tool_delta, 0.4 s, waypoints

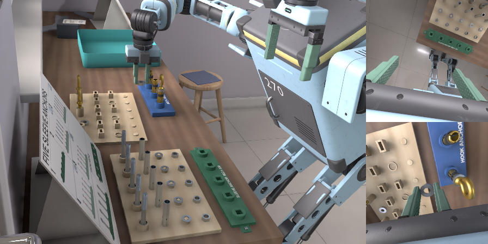R -94 567 1346, 0 100 0, 97 0 25, 27. L 235 272 795, 0 100 0, -41 0 91, 110. Base. Camera 689, 4 47 88, 100 -9 0

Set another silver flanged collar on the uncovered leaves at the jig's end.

R617545499500501497474 L500500499500500500500 B500500500
